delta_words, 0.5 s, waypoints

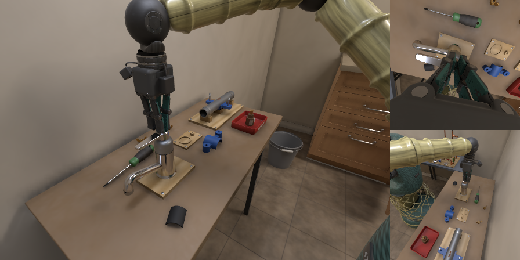R -95 240 431, -1 100 0, 57 0 82, 9. Camera 1199, 0 52 86, 100 0 0

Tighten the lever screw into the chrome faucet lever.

R right 10 away 5 cw 64 close 9
